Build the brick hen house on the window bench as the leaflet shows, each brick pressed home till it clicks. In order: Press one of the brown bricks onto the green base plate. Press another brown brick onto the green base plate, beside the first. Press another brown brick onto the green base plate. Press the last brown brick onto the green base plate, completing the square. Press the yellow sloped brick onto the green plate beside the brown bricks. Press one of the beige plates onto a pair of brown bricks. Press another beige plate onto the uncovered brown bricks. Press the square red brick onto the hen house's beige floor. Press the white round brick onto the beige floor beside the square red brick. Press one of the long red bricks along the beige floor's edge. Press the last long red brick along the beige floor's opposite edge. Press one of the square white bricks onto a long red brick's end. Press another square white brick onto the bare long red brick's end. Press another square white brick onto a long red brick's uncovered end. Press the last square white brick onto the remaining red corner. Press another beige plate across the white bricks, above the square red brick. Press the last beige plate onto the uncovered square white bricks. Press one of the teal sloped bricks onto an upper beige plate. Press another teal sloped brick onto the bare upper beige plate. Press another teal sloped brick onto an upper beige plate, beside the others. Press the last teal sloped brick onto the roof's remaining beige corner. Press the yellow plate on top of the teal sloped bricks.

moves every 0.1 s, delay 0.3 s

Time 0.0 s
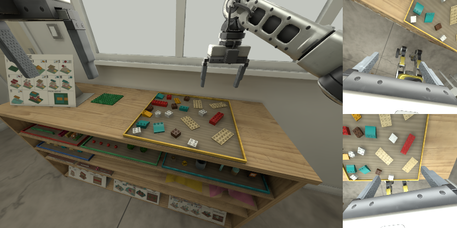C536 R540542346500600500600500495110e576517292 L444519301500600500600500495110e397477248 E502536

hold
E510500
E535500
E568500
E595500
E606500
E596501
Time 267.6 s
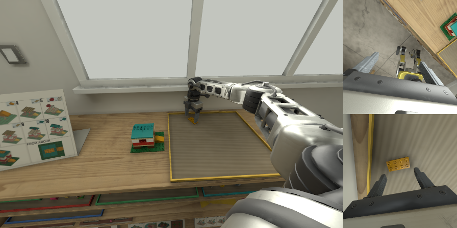C535 R526607385500600500551500414074e566543326 L408519257500600500584500554110e401477186 E467535

R504507502
R500506500
R499506500
hold
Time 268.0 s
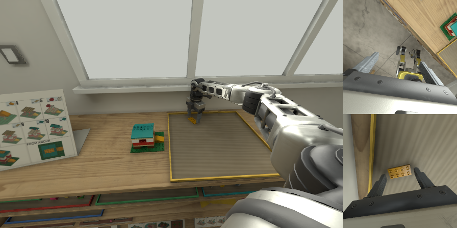C535 R531610388500600500551500414074e566544326 L408519257500600500584500554110e401477186 E467535

hold
R500500500500500500460
R500500500500500500460
R500500500500500500460
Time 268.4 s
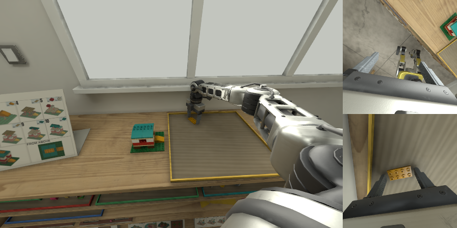C535 R530612388500600500551500414074e565545326 L408519257500600500584500554110e401477186 E467535

R500500500500500500490
R500500500500500500490
R500500500500500500490
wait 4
R495495496
R488490492500499500500
R481484489500497500500e501491500
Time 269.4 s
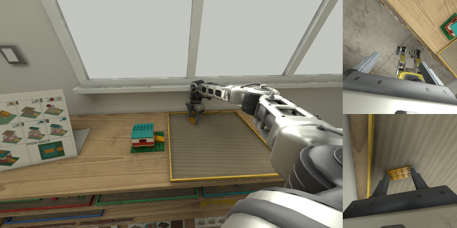C535 R530612388500600500551500414057e565545326 L408519257500600500584500554110e401477186 E467535

R475482485500495500500e499489502
R468482480500490500500
R463482477499485500500
R463482478499483500500
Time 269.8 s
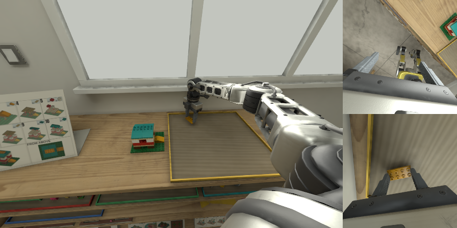C535 R523606383500600500554500416057e566542326 L408519257500600500584500554110e401477186 E467535

R465485479500482500500
R468486480500482500500
R470485481500482500500
R471484482500482500500
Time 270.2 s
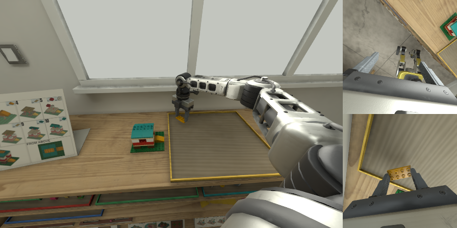C535 R507598374500600500573500432057e562539327 L408519257500600500584500554110e401477186 E467535

R471484482499483500500
R471484482499483500500
R471484482500482501500
R470485482500482500500
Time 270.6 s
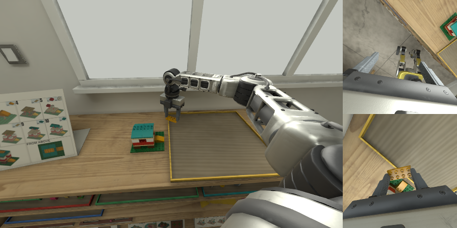C535 R494591366501600500589500454057e556537329 L408519257500600500584500554110e401477186 E467535

R468487481500483500500
R466490479500483500500
R465493478500483500500
R467498479500486500500
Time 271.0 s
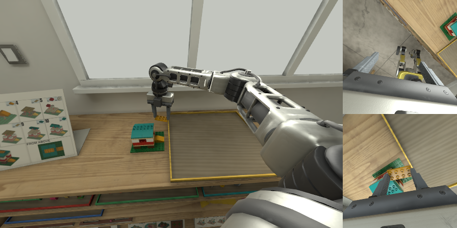C535 R480585358500600500598500479057e547535330 L408519257500600500584500554110e401477186 E467535

R471502482500489501500
R480505488500492501500
R489507493500494500500
R494506497
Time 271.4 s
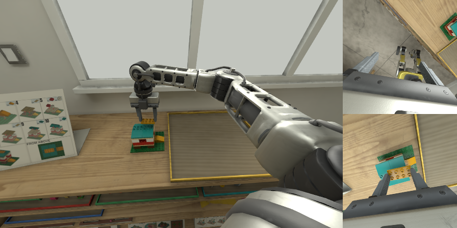C535 R466584349500600500600500501057e536534331 L408519257500600500584500554110e401477186 E467535

R497504499
hold
hold
hold
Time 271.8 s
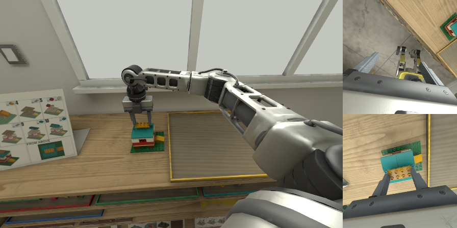C535 R463586347500600500600500506057e533535330 L408519257500600500584500554110e401477186 E467535

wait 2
R500503500499500500500
R500505500
R500506500499500500500
R500504500
R499503501
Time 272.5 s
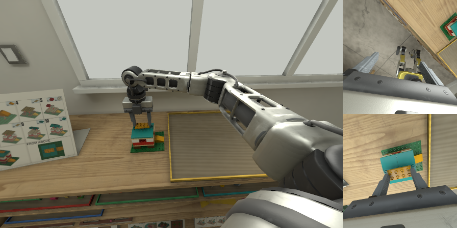C535 R463587347500600499600500506057e533536330 L408519257500600500584500554110e401477186 E467535

hold
R499501499
R500501498
R501501498
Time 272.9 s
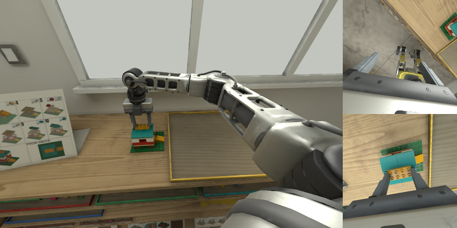C535 R463588347500600499600500506057e532536330 L408519257500600500584500554110e401477186 E467535

R502501499
R502501501
R501501503
R500501503
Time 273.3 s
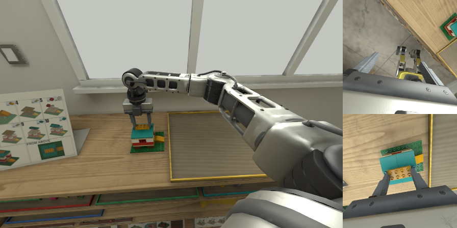C535 R463588346500600499600500506057e533536330 L408519257500600500584500554110e401477186 E467535

R498502501
R499506499
R499510499
R500514499
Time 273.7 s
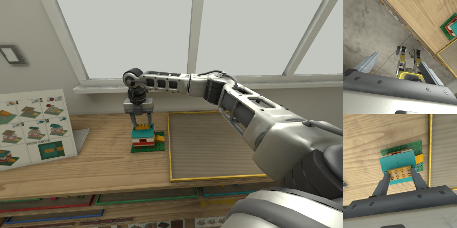C535 R463588347500600499600500506057e532536330 L408519257500600500584500554110e401477187 E467535

R500518499
R500516499
hold
hold
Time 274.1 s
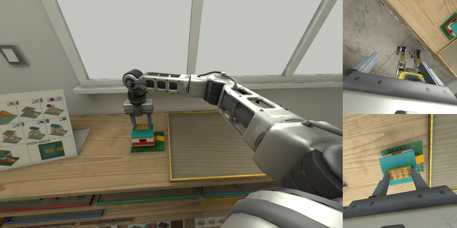C535 R463590347500600500600500506057e533537331 L408519257500600500584500554110e401477187 E467535

R500508499
R500503499
R500499499
R500497499
hold
R499497500
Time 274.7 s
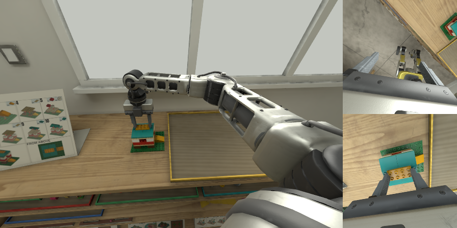C535 R463589347500600500600500506057e533537330 L408519257500600500584500554110e401477186 E467535

hold
hold
R500500500
R500502500500500500514
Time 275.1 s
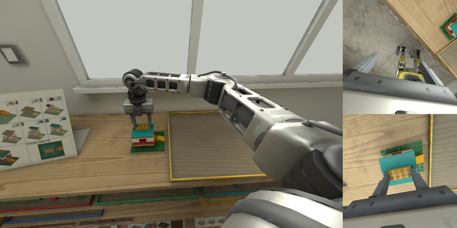C535 R463589347500600499600500506057e533537330 L408519257500600500584500554110e401477186 E467535

R500502500500500500512
hold
hold
hold
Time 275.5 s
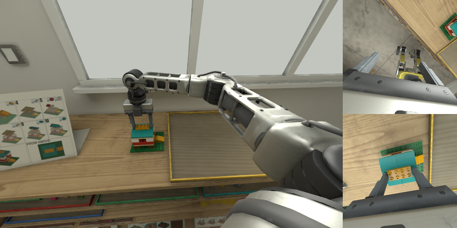C535 R463589347500600499600500506069e533537330 L408519257500600500584500554110e401477186 E467535

hold
R500492499
R501481500
R506470501
R512464501500500500540
R520459501500500499540e515479500
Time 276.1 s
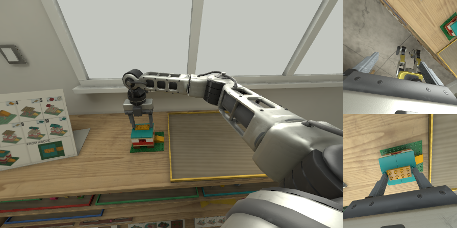C535 R463587347500600499600500506069e533535330 L408519257500600500584500554110e401477186 E467535

R526455502500500499524e520477499
R527452502e519477498
R525455502e518475496
R528470502e523478495
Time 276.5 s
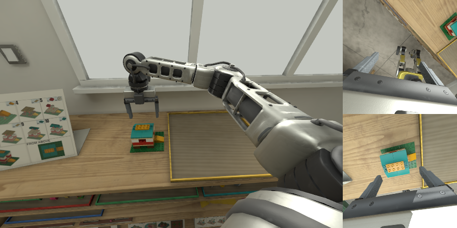C535 R469571347501600499600499506110e539527330 L408519257500600500584500554110e401477186 E467535

R532488502e531486494
R527502502e526496496
R516508502e516502498
R507507501
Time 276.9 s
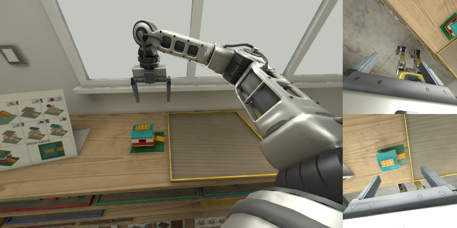C535 R482555348500600499600500506110e550518328 L408519257500600500584500554110e401477186 E467535

hold
hold
hold
hold
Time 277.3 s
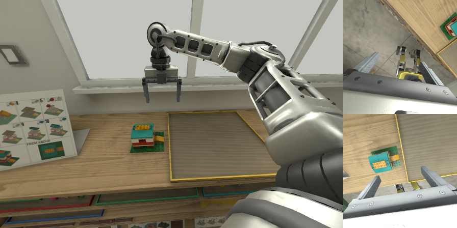C535 R488557348501600499600500506110e554519327 L408519257500600500584500554110e401477186 E467535

hold
hold
hold
hold
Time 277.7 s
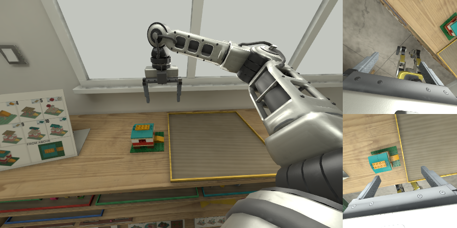C535 R488557349501600499600499506110e554519328 L408519257500600500584500554110e401477186 E467535

hold
hold
hold
hold
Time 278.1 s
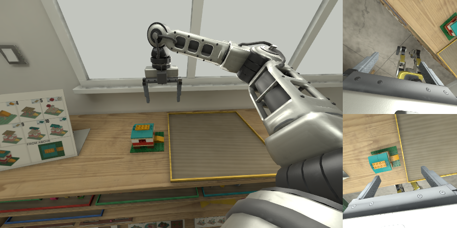C535 R488557349501600499600499506110e554519328 L408519257500600500584500554110e401477186 E467535

done
